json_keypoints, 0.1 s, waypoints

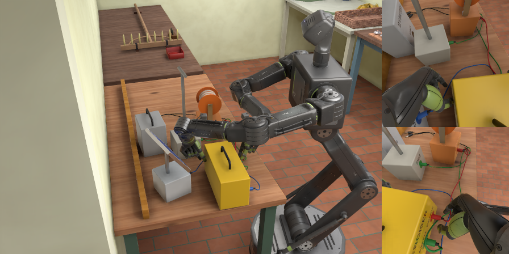R 360 127 891, 47 39 -80, 6 -91 -41, 17, tips 15 24 125, 15 70 125, 7 44 72, -10 40 65, -22 39 59. L 536 145 903, -51 18 -84, -39 82 42, 18, tips 15 -23 125, 15 -69 125, 7 -43 71, -10 -41 63, -22 -40 57. Base. Camera 578 1468 1891, 0 -85 -53, -100 2 -3
{"right": {"points": [304.0, 80.4, 986.6, 358.7, 143.8, 898.6, 361.0, 109.6, 883.4], "thumb": [15.0, 24.3, 124.5], "index": [15.4, 69.8, 125.4], "middle": [6.6, 43.7, 72.4], "ring": [-9.9, 40.2, 65.3], "little": [-21.6, 39.3, 58.7]}, "left": {"points": [597.0, 122.8, 1003.2, 528.2, 160.5, 910.5, 543.1, 129.2, 894.6], "thumb": [15.2, -23.2, 124.9], "index": [15.2, -69.4, 125.4], "middle": [6.5, -43.5, 70.7], "ring": [-9.6, -40.7, 63.4], "little": [-21.7, -39.5, 57.4]}, "base": [0.0, 0.0, 0.000]}

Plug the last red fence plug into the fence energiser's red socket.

{"right": {"points": [297.4, 77.1, 993.0, 355.3, 139.9, 906.8, 357.8, 105.9, 891.7], "thumb": [14.8, 25.0, 124.5], "index": [15.3, 69.4, 125.3], "middle": [6.6, 43.7, 73.9], "ring": [-10.0, 40.2, 66.3], "little": [-21.3, 39.3, 58.7]}, "left": {"points": [596.1, 123.0, 1003.6, 527.1, 161.1, 911.1, 542.5, 128.9, 894.7], "thumb": [17.1, -21.7, 125.3], "index": [15.1, -69.3, 125.4], "middle": [6.5, -43.4, 73.3], "ring": [-9.6, -40.7, 64.9], "little": [-21.7, -39.5, 59.4]}, "base": [0.0, 0.6, 0.000]}
